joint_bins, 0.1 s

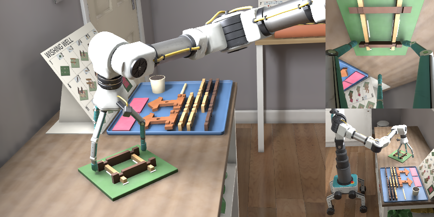R joints 71 28 -75 89 56 -97 41, 692 -164 840, 18 -19 -97, 96 27 12, 154, tips 0 -84 199, 72 42 199, -71 42 199. Torso joints 330. Base. Camera 310 850 1383, 21 -90 -38, -98 -18 -10

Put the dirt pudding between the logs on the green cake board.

129 128 129 129 129 126 128 224 128 128 128 128 128 128 127 128 128 128 128 128 128
